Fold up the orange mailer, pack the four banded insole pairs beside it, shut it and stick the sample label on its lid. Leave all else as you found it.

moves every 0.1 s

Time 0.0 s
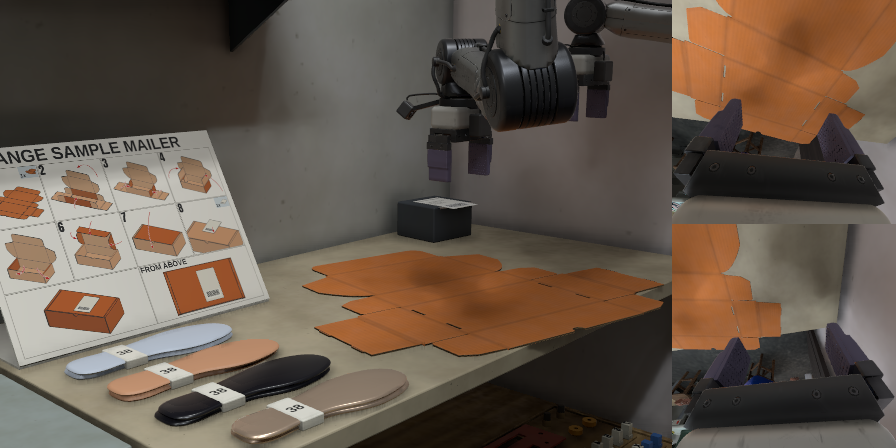C511 R612530647500600500570500572094e685489612 L550549598500600500570500572094e559509517

hold
B500503494
B500510480
B500519462
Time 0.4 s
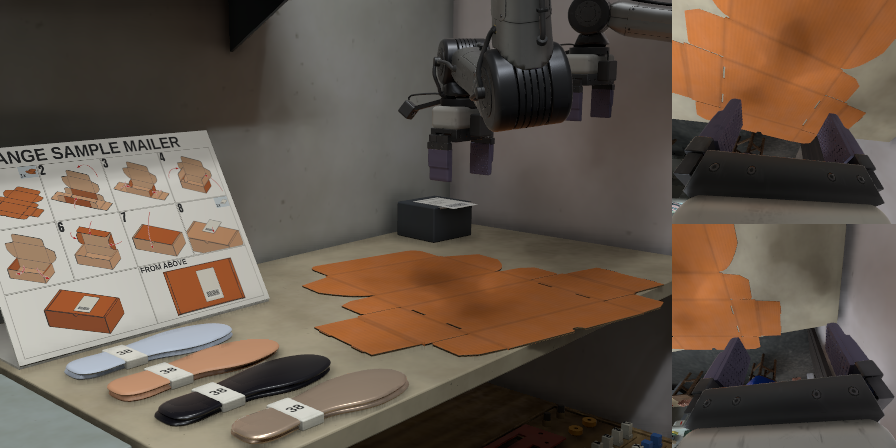C511 R614530645500600500572500569094e686489609 L551549598500600500572500569094e557509517

B499527447
B498531439
B497531439
B497526448
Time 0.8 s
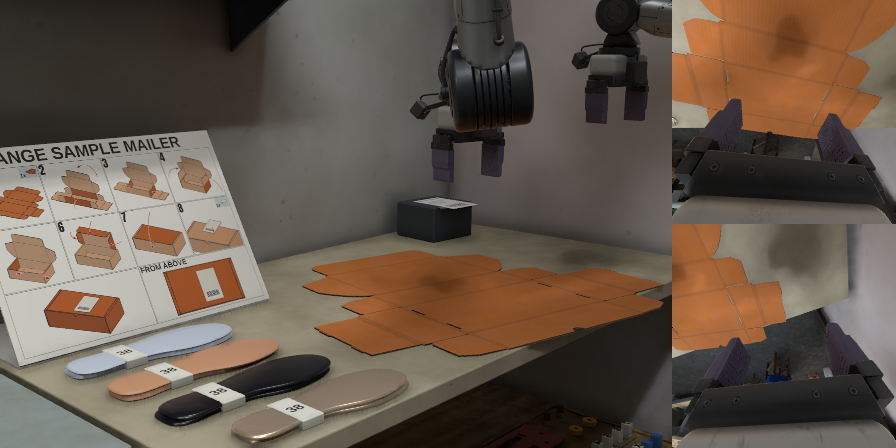C511 R624530631500600500583500556094e689489585 L553549595500600500583500556094e547509515

B497517464
B498507484
hold
hold
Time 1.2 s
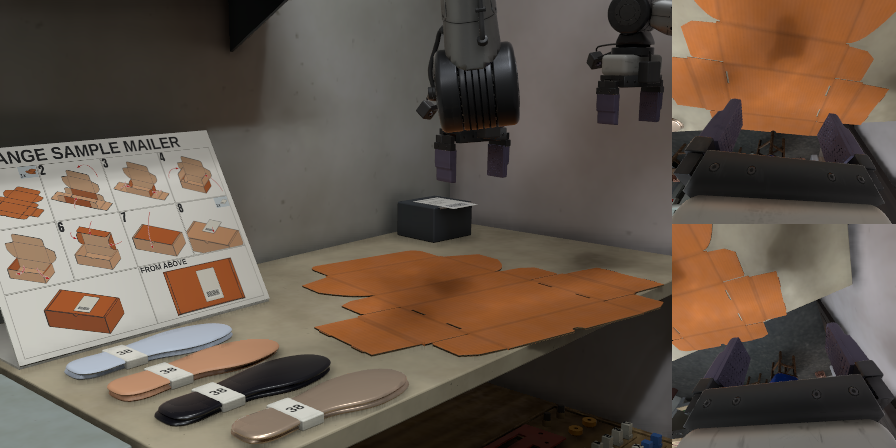C511 R627530627500600500585500552094e689489575 L554549595500600500585500552094e543509514

hold
hold
hold
hold
R500502500 L500502500
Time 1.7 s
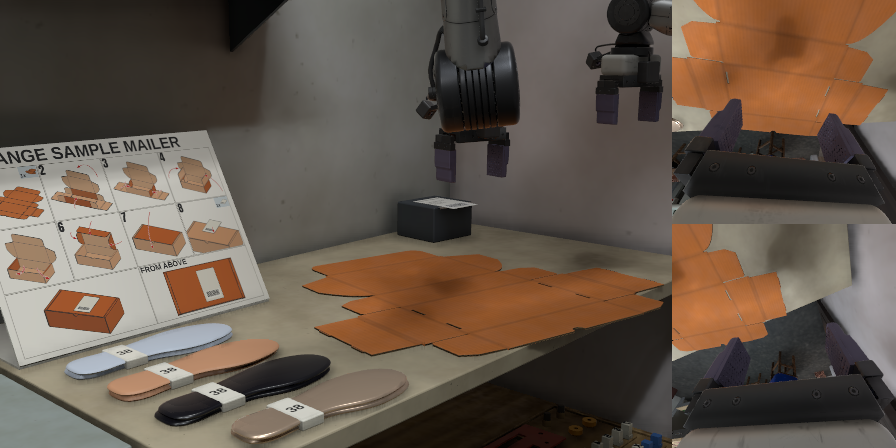C511 R626530627500600500585500553094e689489575 L554549595500600500585500553094e543509514

R500509500e500509500 L500509500e500509500
R500517500e500518500 L500517500e500518500
R500524499e500524500 L500524499e500524500
R500526500e500523499 L500526500e500523500
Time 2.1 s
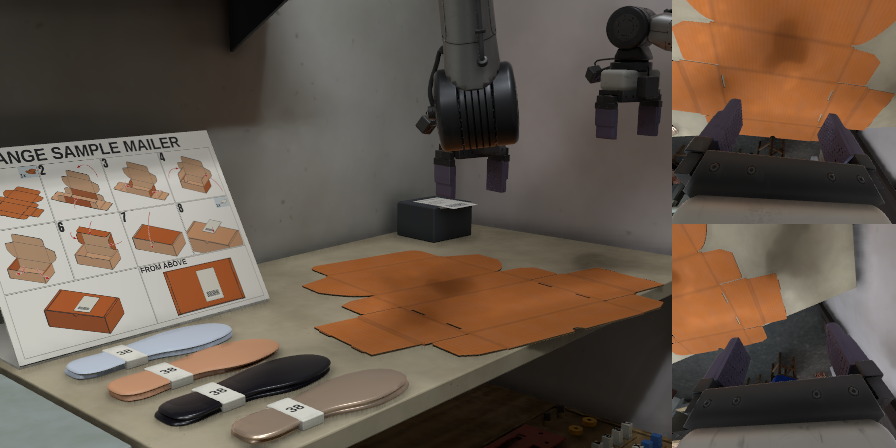C511 R626536627500600500585500552094e689495575 L554555595500600500585500553094e543515514

R500527500e499523499 L500527500e500522500
R500522500e500522500 L500522500e500522500
R500514500e501519502 L500514500e500520500
R500505500
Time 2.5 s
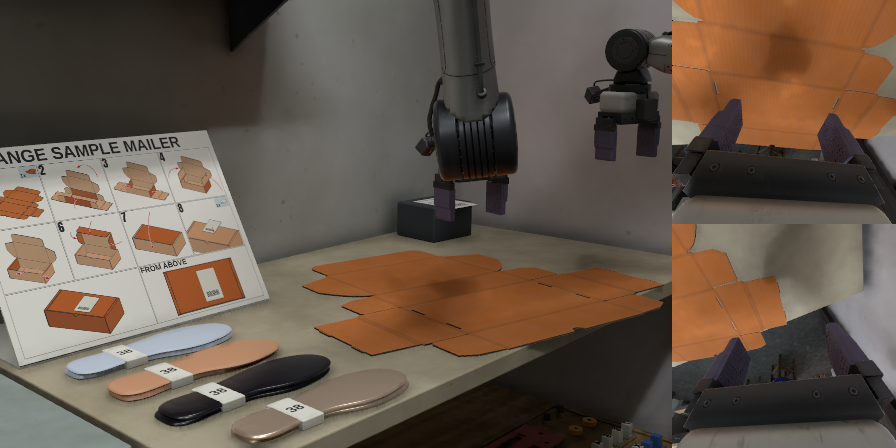C511 R626545627500600500585500552094e689504575 L554565595500600500585500553094e543524514

hold
hold
hold
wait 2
L497501499
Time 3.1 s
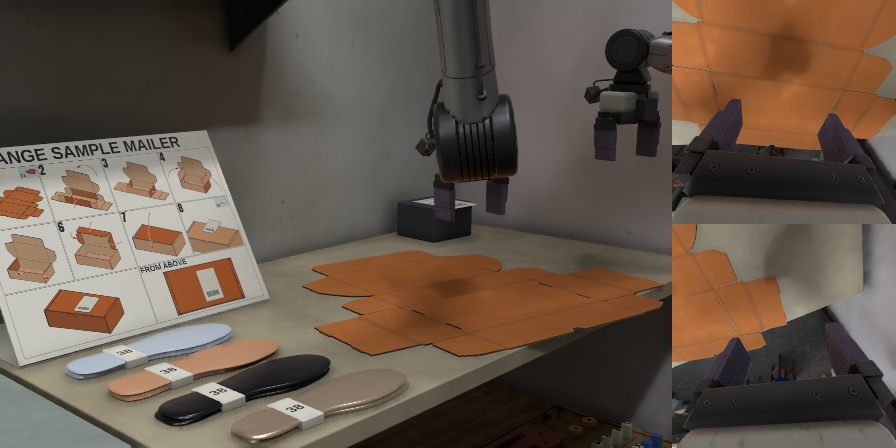C511 R626545627500600500585500552094e689504575 L554564595500600500585500553094e543525514

L490503496e489502496
L482505493501500500500e479504492
L474507491e470504489
L468508488501499501500e463503487
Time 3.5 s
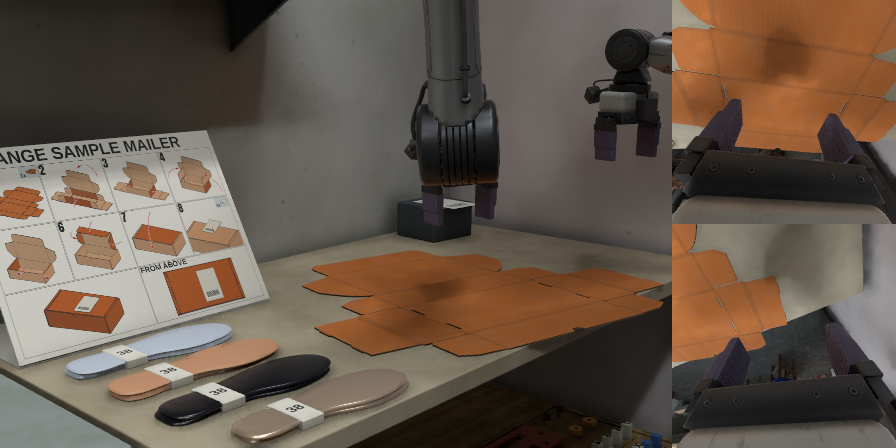C511 R626545627500600500585500552094e689504575 L548566592500600501585500553094e536526511

L462507486502499501500e455501484
L458506482e450499482
L455504480e447496480
L454501479e445492480
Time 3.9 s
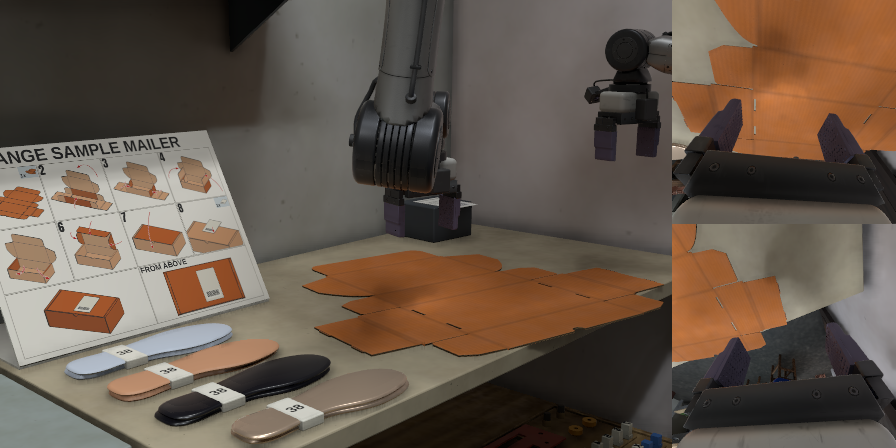C511 R626545627500600500585500552094e689504575 L534569586499600503585500553094e516526503

L454498478e445488480
L456496477499499499500e448485480
L459494478e452483481
L464493479499499499500e458482483
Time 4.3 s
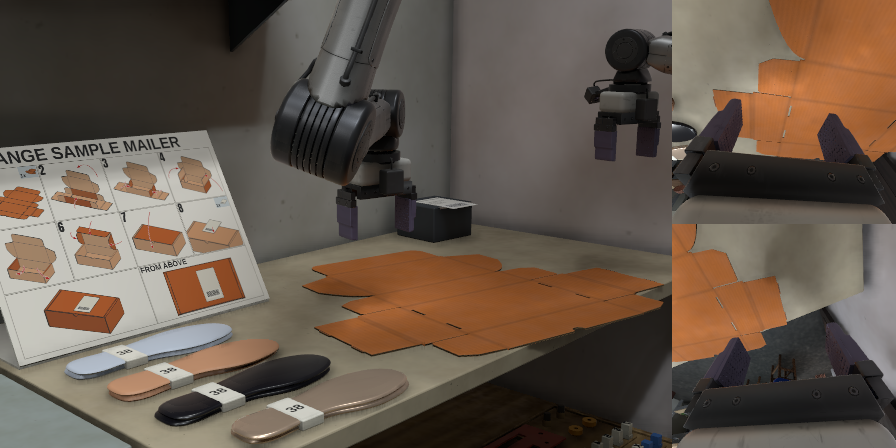C511 R626545627500600500585500552094e689504575 L516568576500600502584499554094e495520495

L471492482499499500500e465482486
L477493485498499500500e473485489
L484495490e481489493
L491497494e489493496
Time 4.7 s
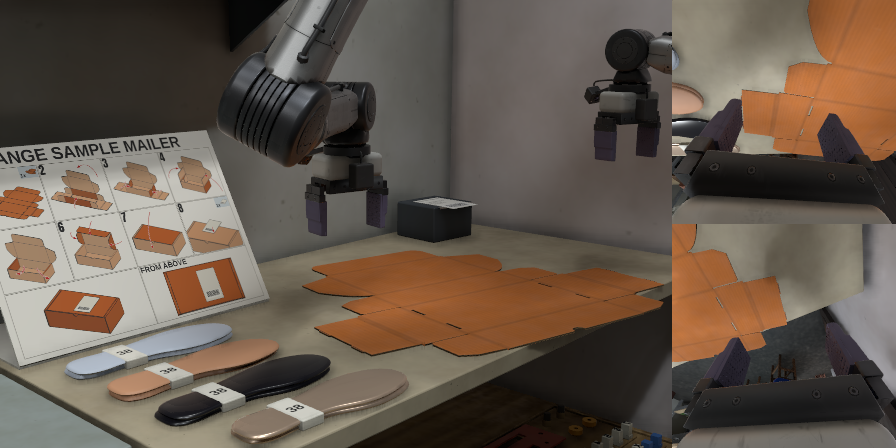C511 R626545627500600500585500552094e689504575 L503564569500600500584500555094e483514490

hold
hold
L500501500
hold
R498501500500500500460 L500501500500500500460
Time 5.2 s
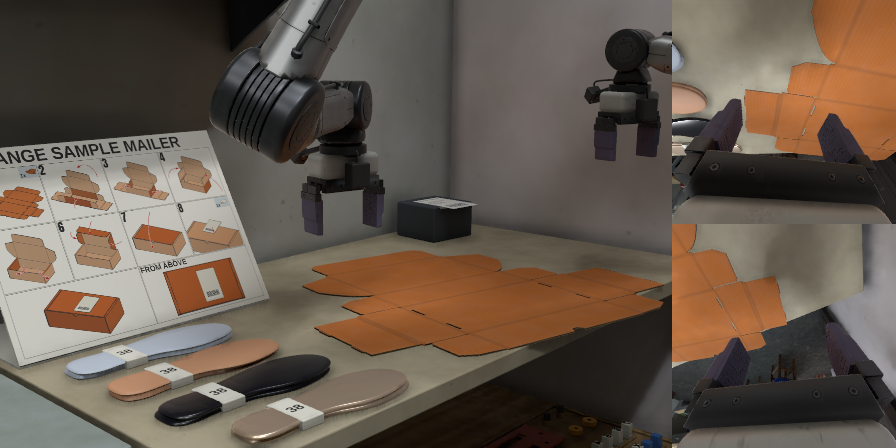C511 R626545627500600500585500552094e689504575 L503564568500600500584500555094e482513489

R489507502500500500460 L500505500500500500460
R477515504500499500460 L500511499500500500460
R464522505500499500460 L499516499
R457527505500499500460 L499519499500499500460
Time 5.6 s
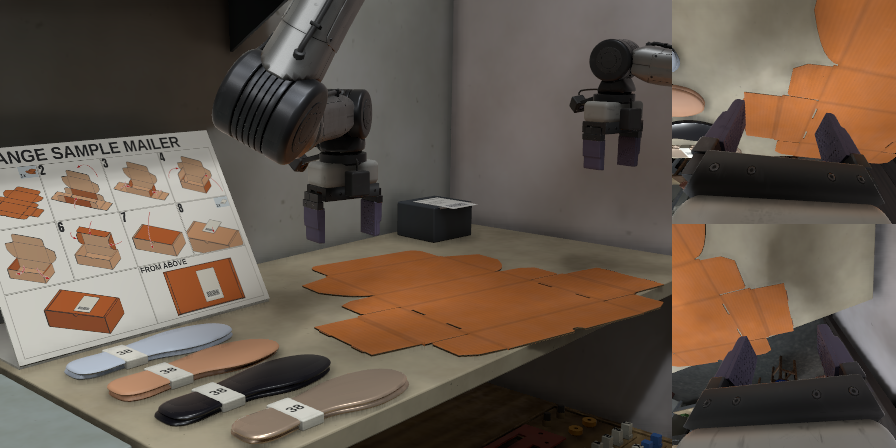C511 R620549628500600500585500553075e682509578 L503567568500600500584500555087e483513489

R454531506500499500460 L499522499500499500460
R457535506500499500460 L500522499500500500460
R464540505500499500460 L500522499500500500460
R473545503501499501460 L500521499500500500460
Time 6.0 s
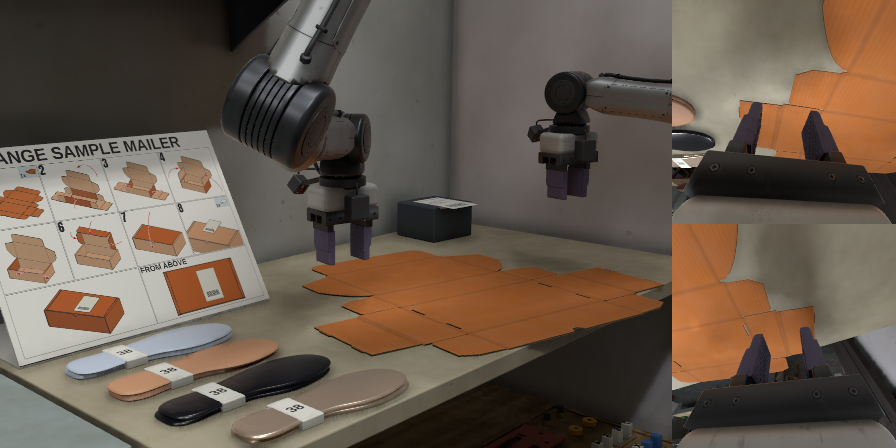C511 R602563630501600499584500554039e666517581 L502576568500600500583500555051e485515489

R485545501501499501465 L500520499500500500460
R494542500 L500517500500500500463
R500533501500499500500 L500513500
R501524501 L500509500
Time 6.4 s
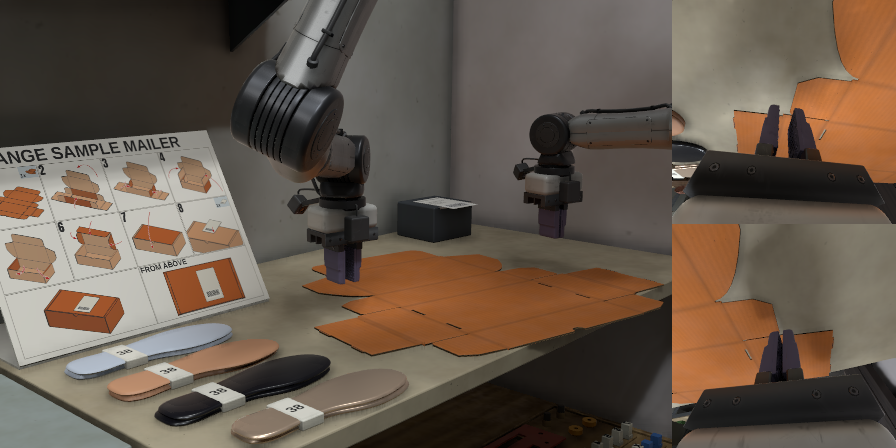C511 R596582631500600500583500555000e659520581 L502584568500600500583500556010e487516490

R500512500
R500504499
hold
hold
hold
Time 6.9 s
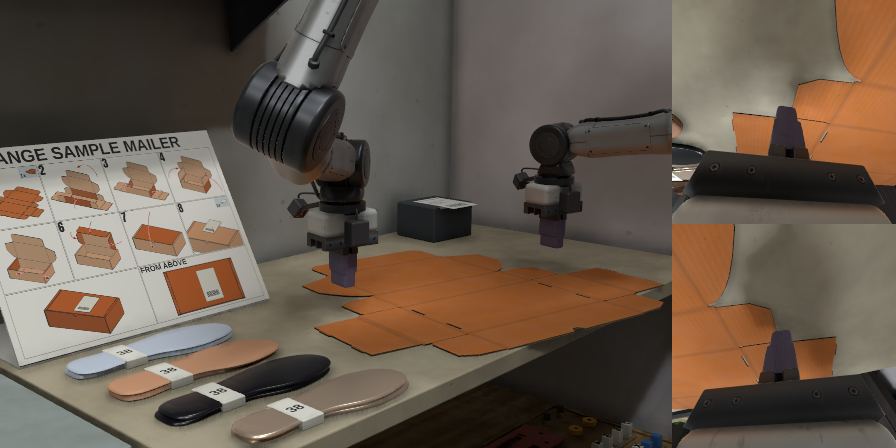C511 R596585631500600500583500556000e658520581 L502585567500600500583500556000e488516490

hold
R500511500 L500511500
R500522499 L500522500
R499526499 L501527500
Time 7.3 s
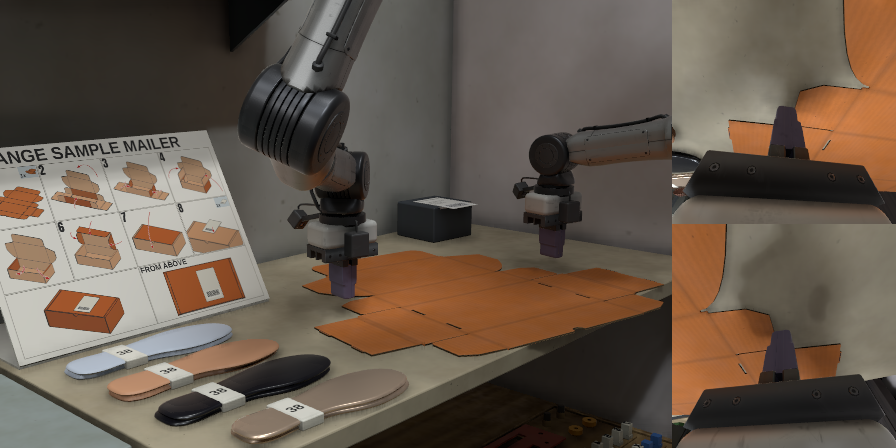C511 R597591630500600500583500556000e657521580 L502591567500600500583500556000e489517491

R499523499 L500523500
R499516500 L500516501
R500509499 L500508500
L500503500
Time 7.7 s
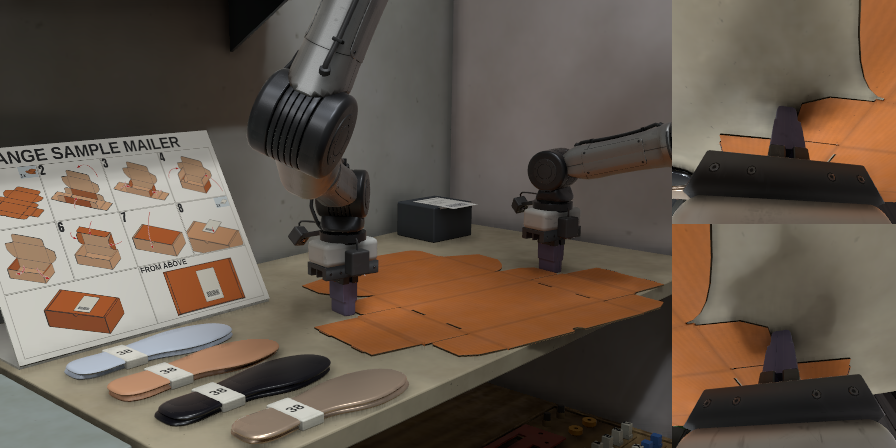C511 R596597630500600500583500556000e654522580 L502596568500600500583500556000e491518493

hold
hold
R497501497 L503501501
R494499495 L505500503
R492496494 L507497504
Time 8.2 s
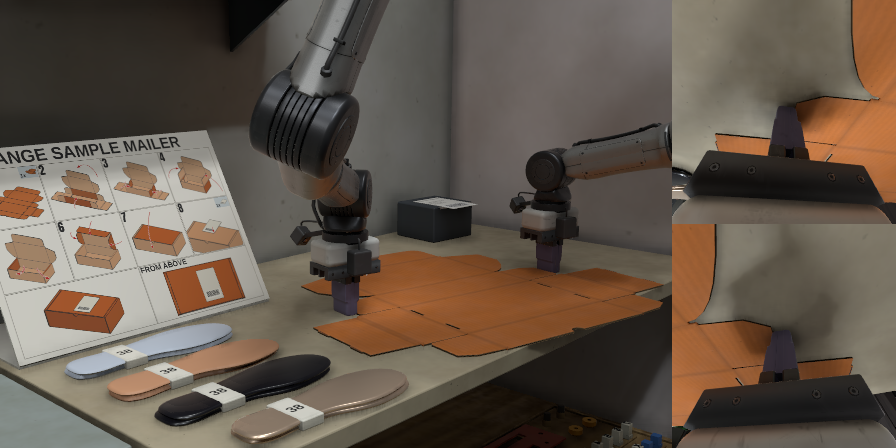C511 R595596629500600500583500556000e654522580 L503596568499600499583501556000e492519494

R495492496 L506492504
R493487495 L508486505
R492483495 L509482505
R491481494 L510480506501500498500
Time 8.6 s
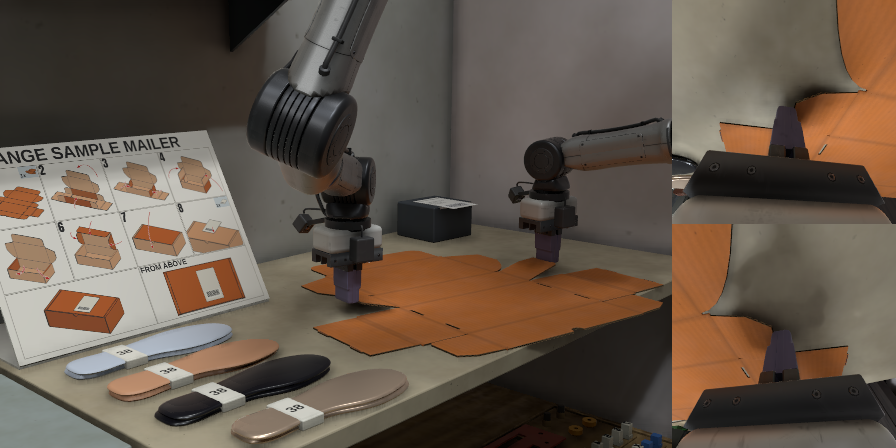C511 R594592629501600501583499556000e655522579 L504592569498600499583502556000e491518493

R490482493 L511481506
R490485493 L511485506e497499502
R493490495 L508489505
R501496500 L500496500
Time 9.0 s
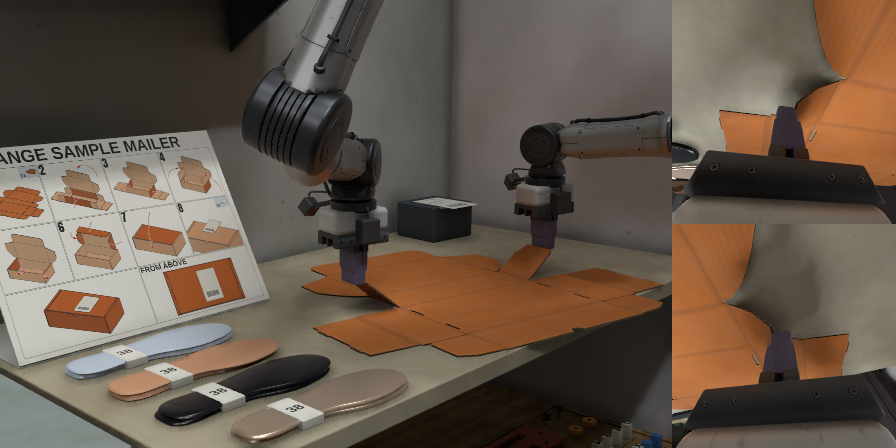C511 R592585627501600500583499556000e655522579 L506585570500600499583501556000e490518493

R509504505 L492504494
R514520509 L487521490
R513533508 L487533491
R503524502 L497524498
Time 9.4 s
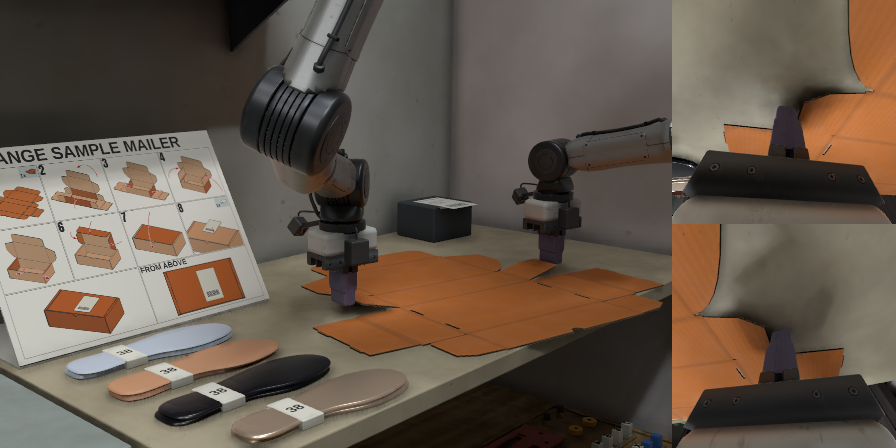C511 R597594630500600500583500556000e656521580 L502594567500600499583500556000e490517492

R492505495 L508505505
R486487492 L513487509
R487479492 L513479509
R481476488 L519476513
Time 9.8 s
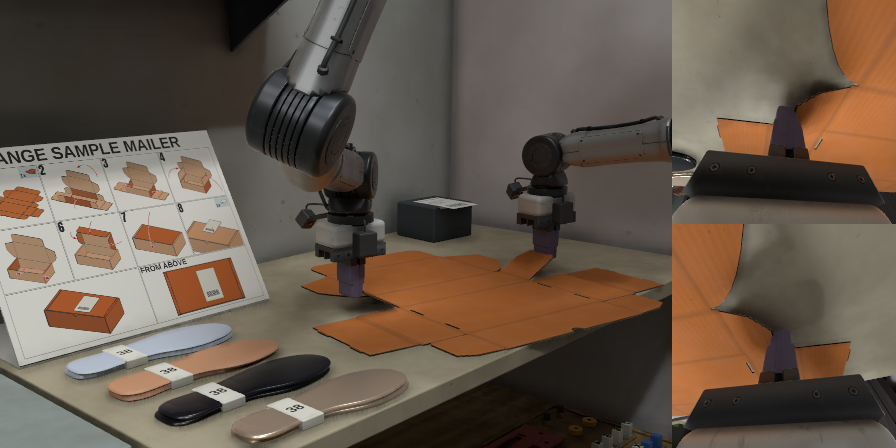C511 R592588628501600500583499556000e655522579 L506589570499600499583501556000e491518493

R476478484 L525477516
R471484481 L530482519
R468491479 L533490521
R470497480 L531497519
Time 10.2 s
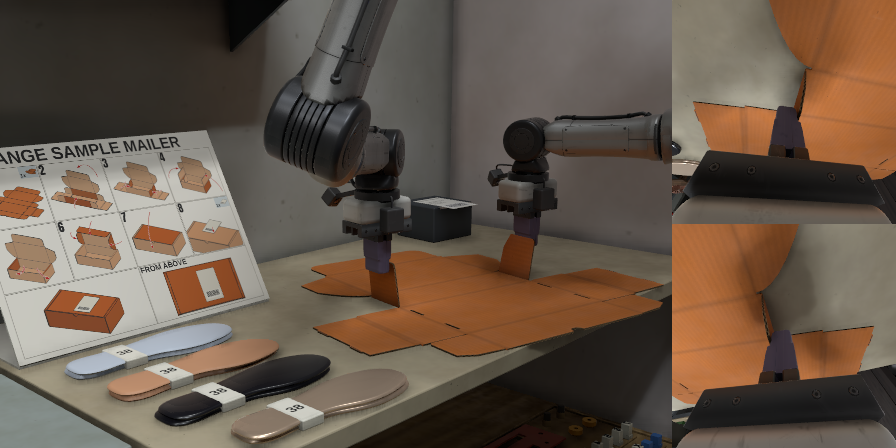C511 R581582620500600500583500556000e650523576 L517582577500600500583500556000e495520499

R470503481 L529503519
R473512483 L526512517
R476518485 L524519515
R482522488 L518522511
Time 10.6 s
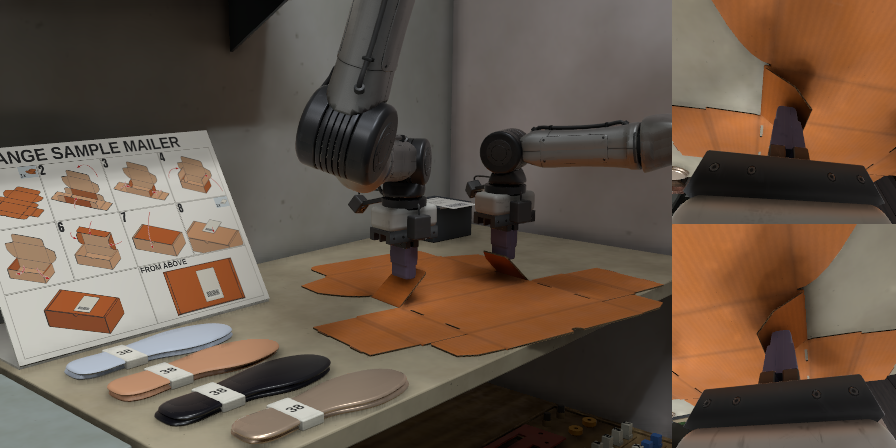C511 R571587613500600500583500556000e641525573 L528588584500600500583500556000e504523507

R488522492 L513522507
R494518495 L507518504
R498511498 L503511502e501500505
R503496501 L498495499
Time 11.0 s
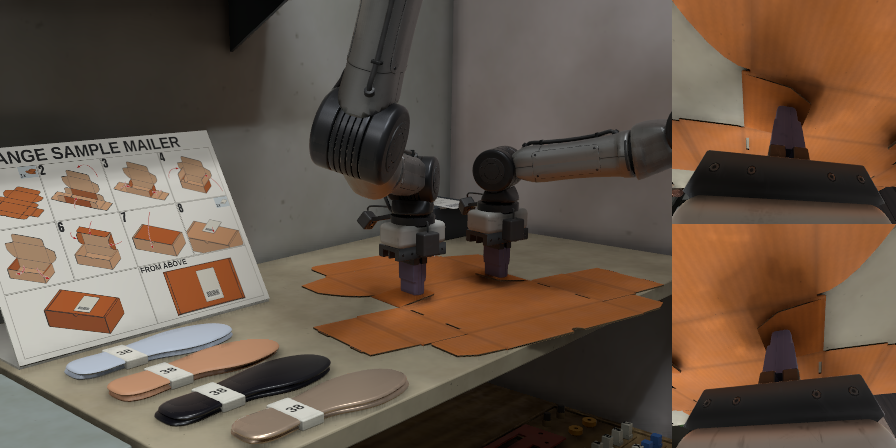C511 R568594612500600500583500556000e637526572 L530594586500600500583500556000e508524511

R507481505 L492480495
R514473509 L486474491
R520474512 L481474487
R524475515 L477475485
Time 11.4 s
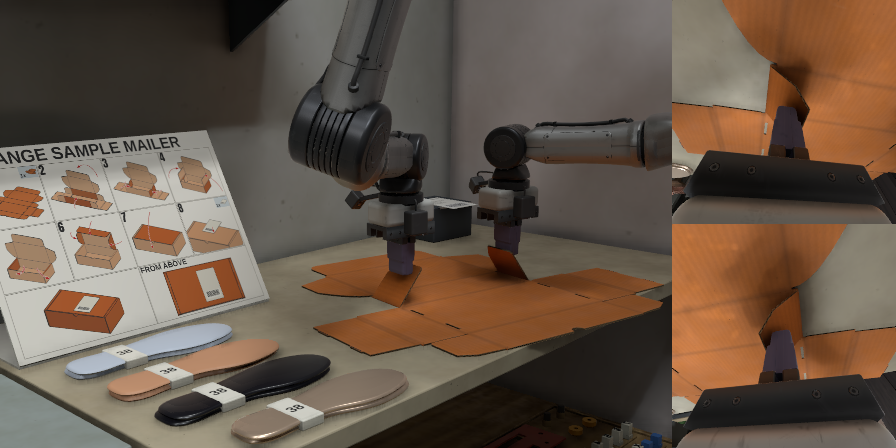C511 R575583616500600500583500556000e643525573 L524583582500600500583500556000e502523506

R524475515500500500534 L476476484500500500534
R514481508 L486481490
R504488500 L497487496
R499494497 L503494500
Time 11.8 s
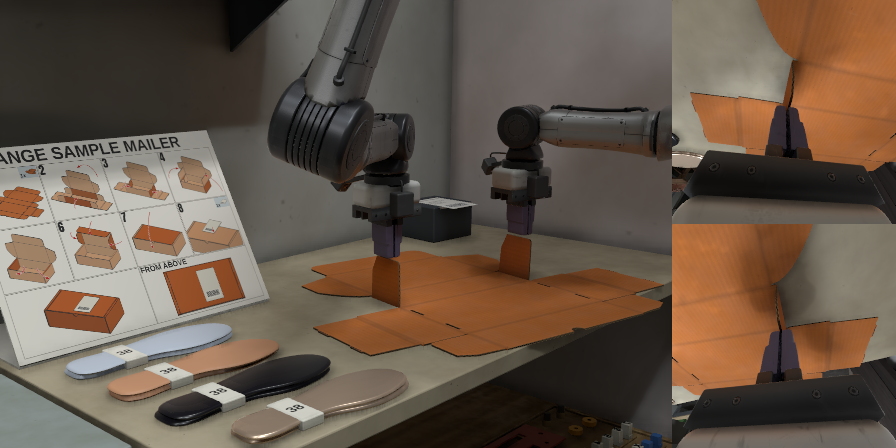C511 R579576618500600500583500556006e649524575 L520576578500600500583500556007e496521500

hold
hold
hold
hold
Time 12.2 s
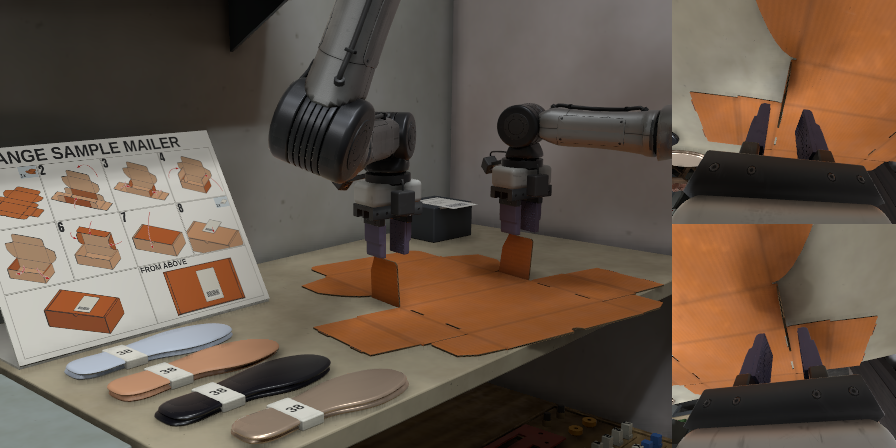C511 R579576618500600500583500556034e649524575 L520576578500600500583500556034e497521501

hold
R499512500 L500512500
R498524499 L500524499
R498531498 L500531499
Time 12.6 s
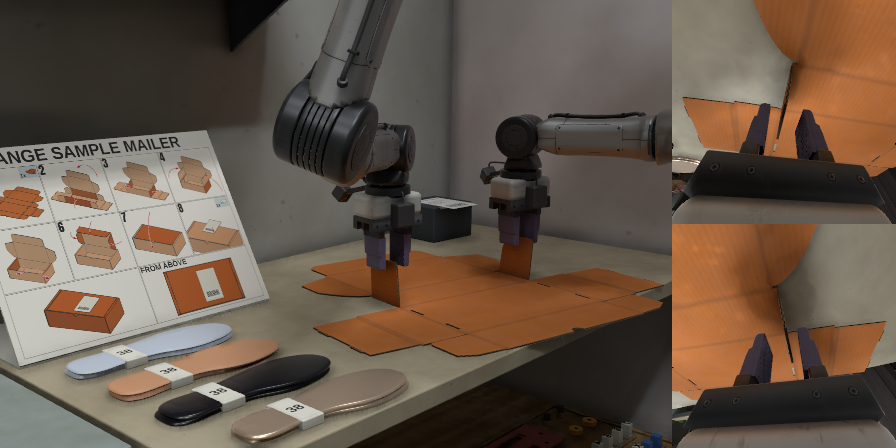C511 R579582618500600500583500556034e647524575 L520582578500600500583500556034e498521501

R499530499 L500530500
R500524500 L501524501
R500516500 L501516500
R500508499 L500508500
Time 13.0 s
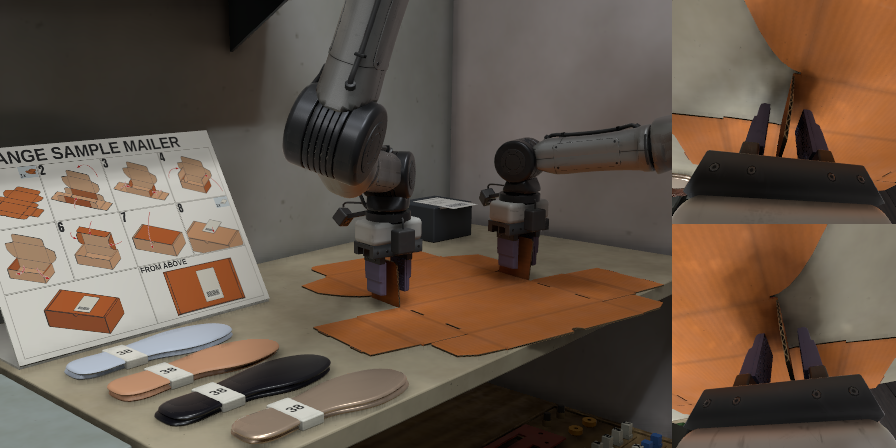C511 R579591618500600500583500556034e645525574 L520591578500600500583500556034e500522502

R500503500500501500500
R500500500
R500500500500500500466 L500499500500500500466
hold
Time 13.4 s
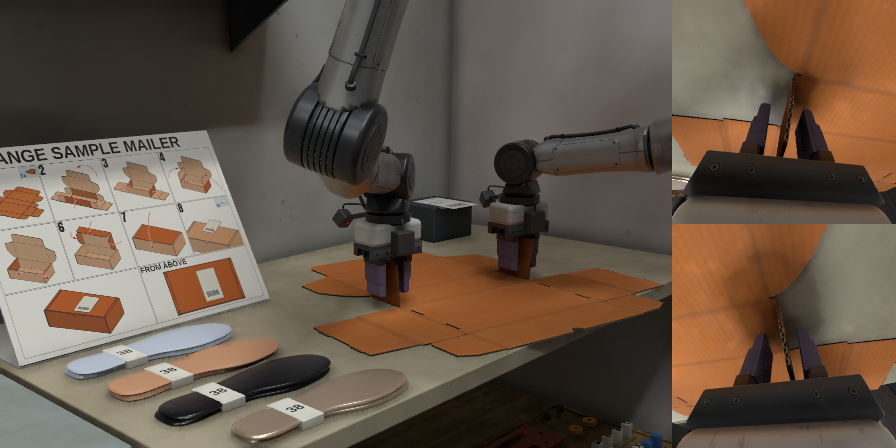C511 R579592617500600500583500555034e645525574 L520591578500600500583500556034e501522502

hold
hold
hold
hold
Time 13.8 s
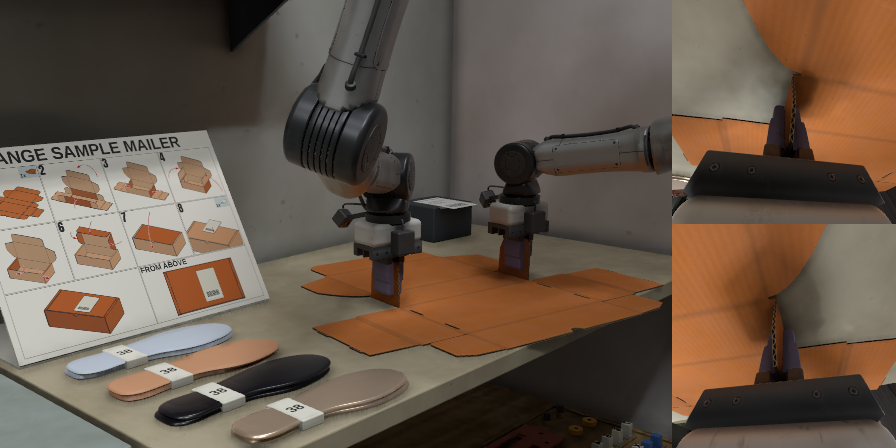C511 R578592617500600500583500556003e645525574 L520591579500600500583500556003e501522502

hold
hold
R500500501
R498500502500499500500 L499500498500499500500
R494500504500496500500 L499500495500496500500
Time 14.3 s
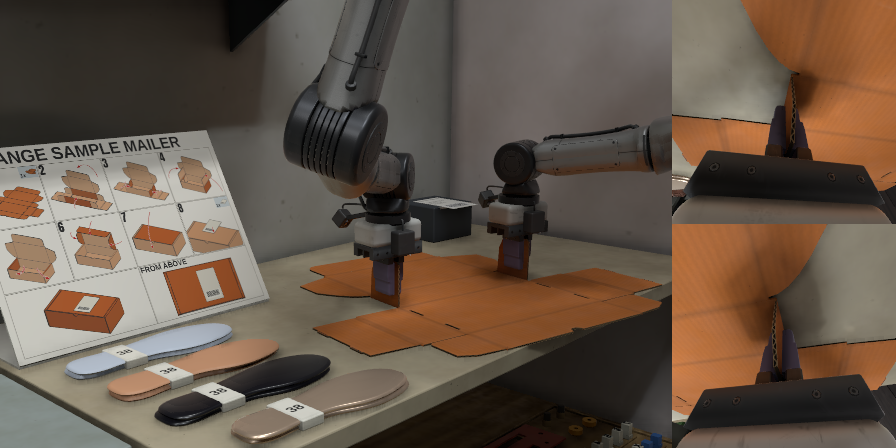C511 R578592618500600500583501556002e645525574 L520591578501600500583499556002e501522502

R489500507501493500500 L499500491500493501500
R485500508501491499500 L498500489499491501500e500500490
R484500508500490499500 L498501488499490500500e500500489
R483500509500490500500 L498500488500490500500
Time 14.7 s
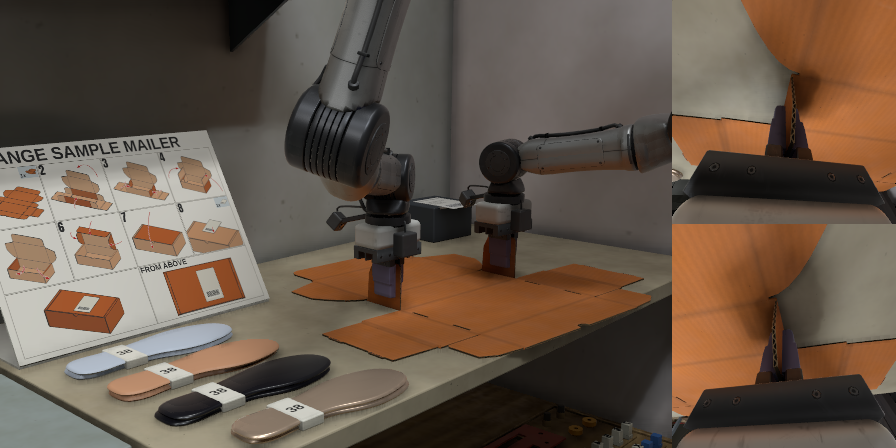C511 R573591620500600500575500566002e640525579 L520591575500600500575500566002e501522498

R487500506500492500500 L500501490500492500500
R492500504500495500512 L501501492500495500512
hold
hold
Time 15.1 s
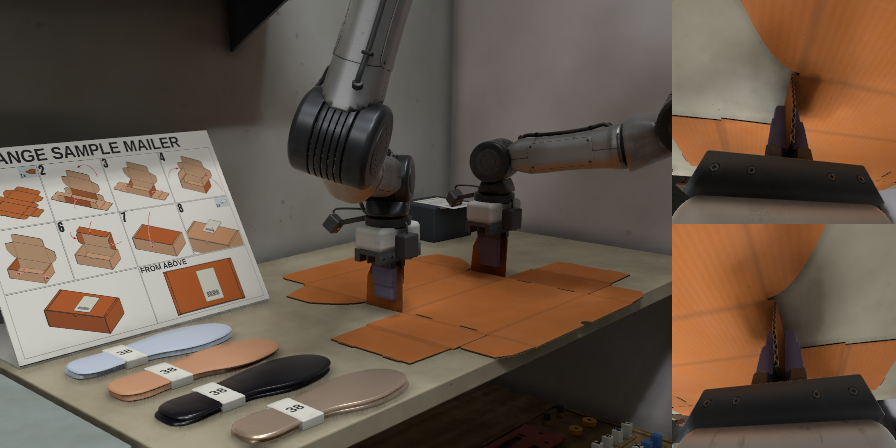C511 R569591622500600500570500572012e637524582 L520591571501600500569499572004e502523495

L500500499499500501500
hold
L501500501500500500500
R501500498 L502500499
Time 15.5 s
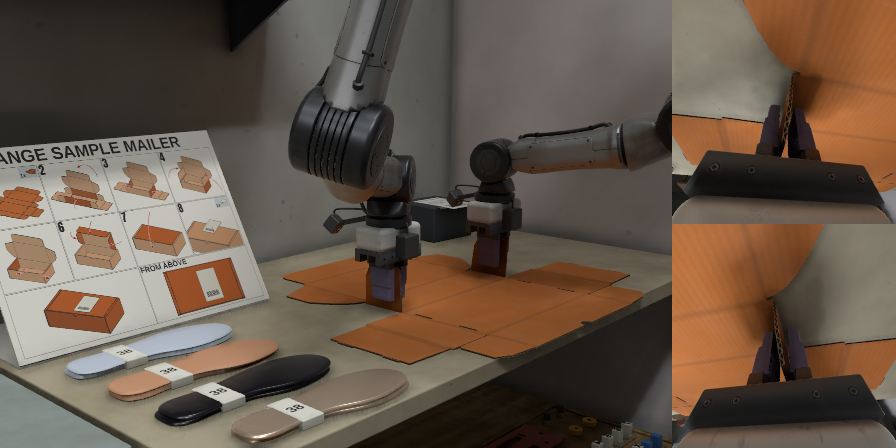C511 R569591622500600500570500572014e637524582 L520592571500600500569500572014e502523495

R509499489 L510499490
R521499479 L521498479
R534499469 L532499466
R543499465500500500486 L535499457500500500486
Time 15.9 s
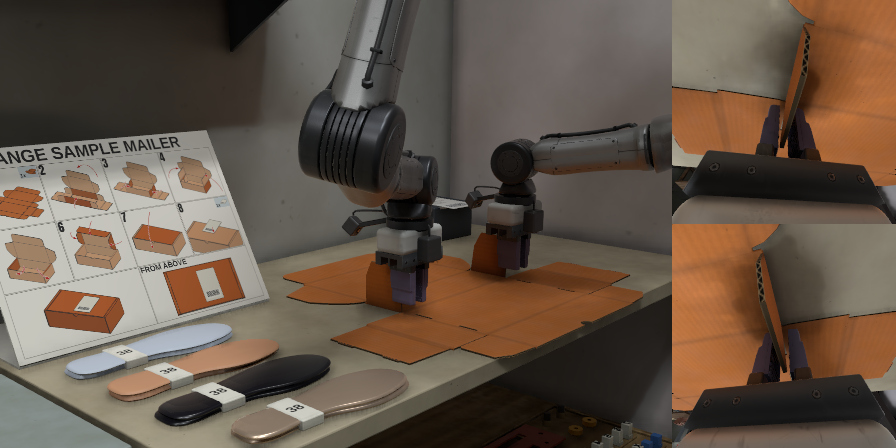C511 R576591615500600500570500572014e646524576 L527591564500600500569500572014e505523488

R550499471 L529499449e507493459
R556501479 L521501444e501489456
R558502485 L515502443e499486455
R558502486 L514502443e499484456
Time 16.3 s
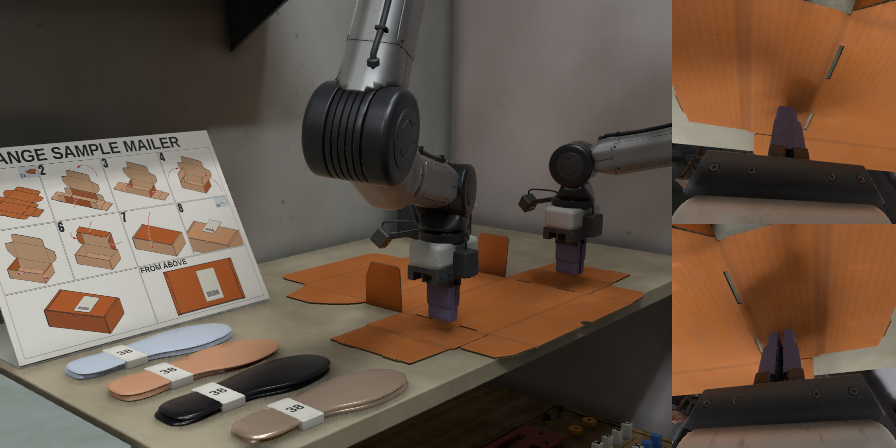C511 R598591606500600500570500572005e667519568 L537591542500600500569500572000e507519471

R555501486 L514501445
R549501488 L512501450
R540501491 L509501460
R529501493 L507501471
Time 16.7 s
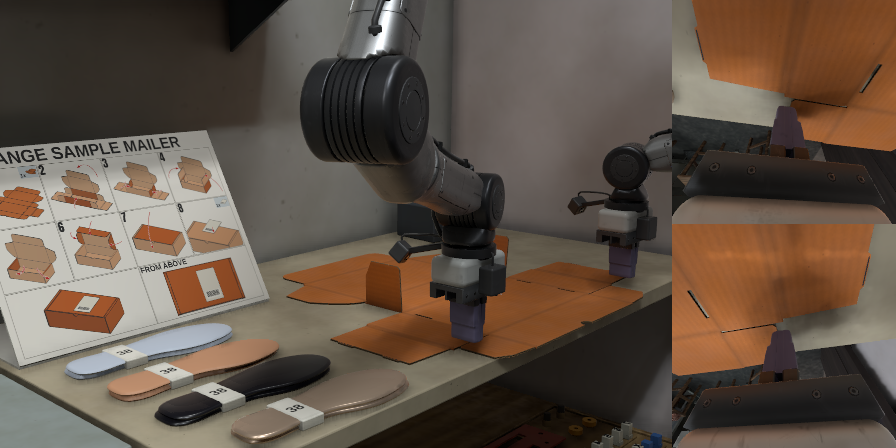C511 R621591600500600500570500572000e683510564 L543591520500600500569500572000e508512456

R515501497 L503500485
L501500495
R500500501
hold
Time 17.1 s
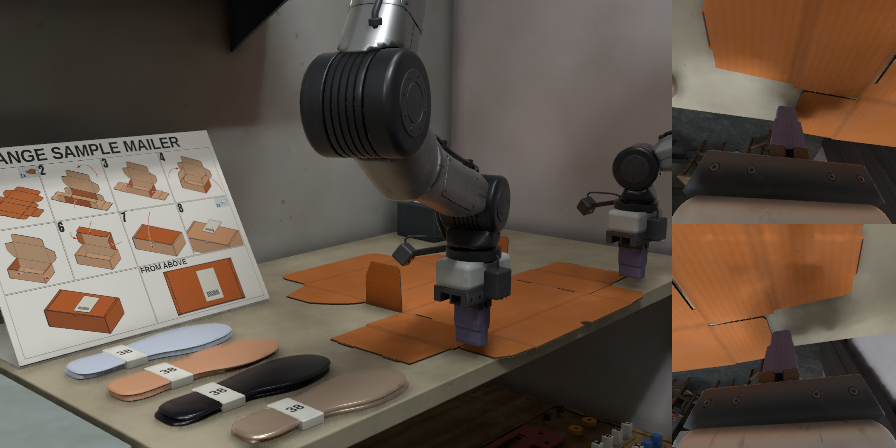C511 R623591600500600500570500572000e686508564 L544591518500600500569500572000e508511453

R500501499 L500502500
R499508498 L499508500
R498515498 L499514501
R498513498 L499513501
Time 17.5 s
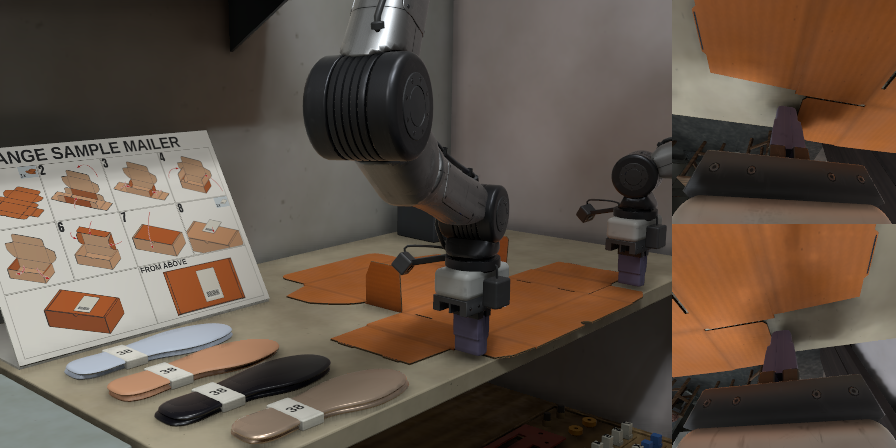C511 R622595600500600500570500572000e684509563 L544595518500600500569500572000e509511454

R498508498 L500508501
R497503497 L503503503
R495500495 L505500505
R494497495 L506497506
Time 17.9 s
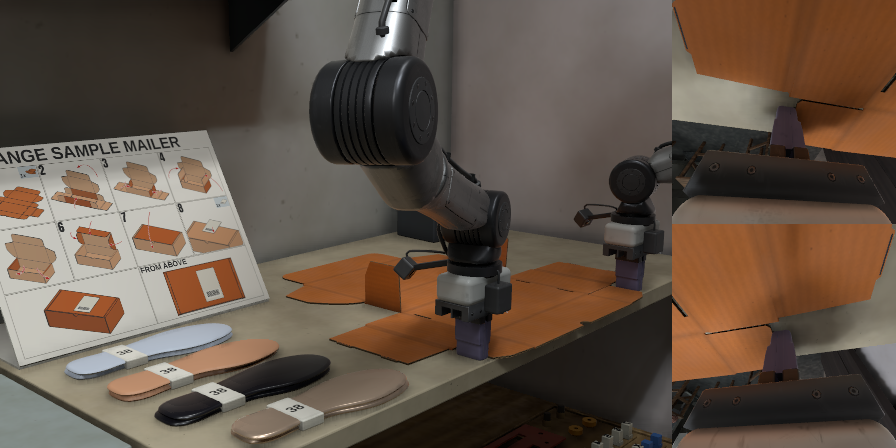C511 R621596598500600500570500572000e683510563 L544596519500600499569501572000e510512455

R495493495 L505492505
R494487494 L506486506e498500500
R494482492 L507481506e497499499
R493481491 L508480507
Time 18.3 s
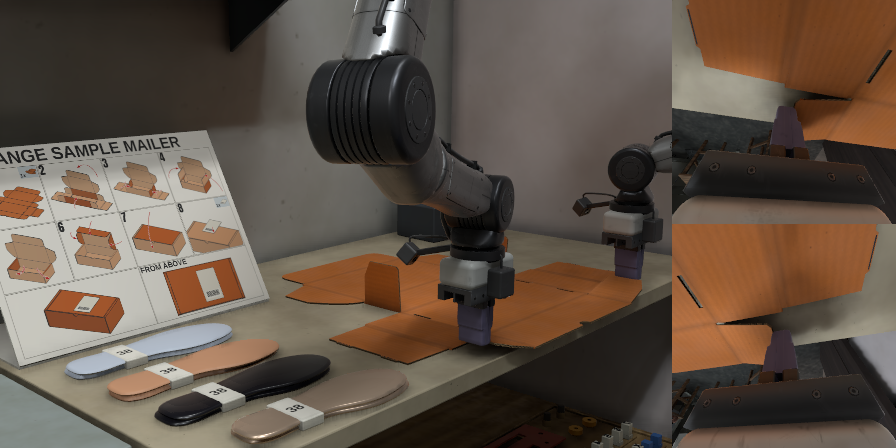C511 R620590598501600501570499572000e684509562 L545591520499600499570501572000e509512455

R492482491 L509481508
R492486491 L509485507
R494490493 L507489505
R501496500 L500495499
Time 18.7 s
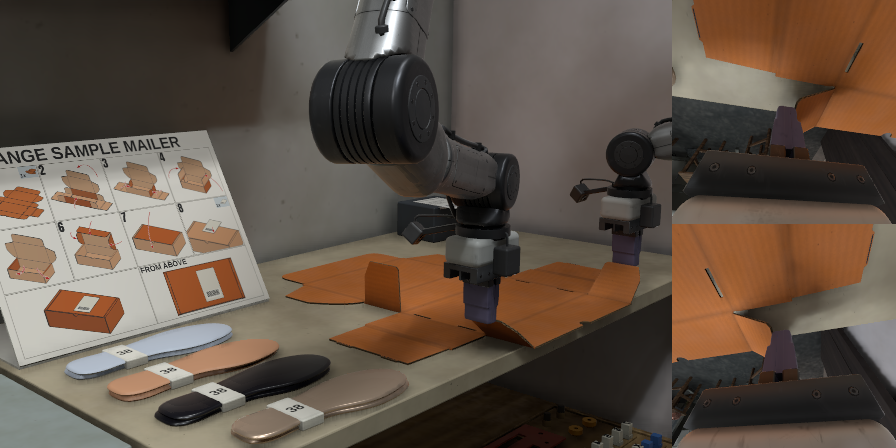C511 R618585596500600500570499572000e686508561 L547585522500600500570501572000e510512455

R508504507 L493503492
R512520511 L488520487
R510532511 L489533489
R502524502 L497525498
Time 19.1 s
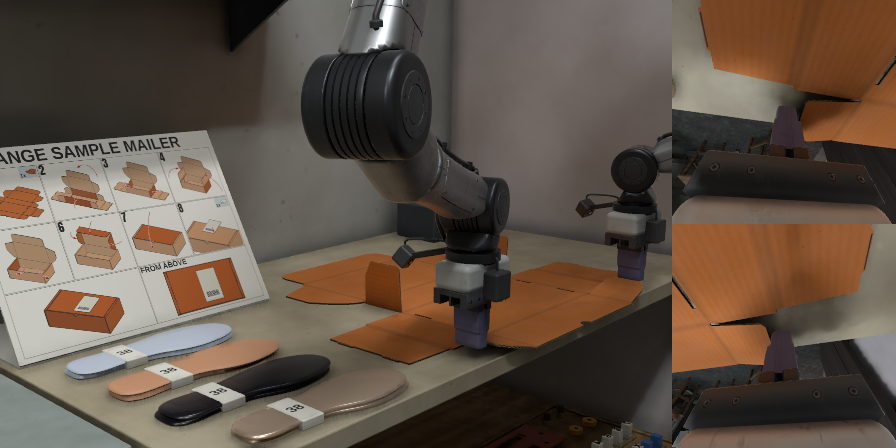C511 R622594599500600500570500572000e685508563 L543594518500600500569500572000e508511453

R494505494 L506505507
R489488489 L511487511
R489479489 L512479511e503503504
R484476484 L516476516
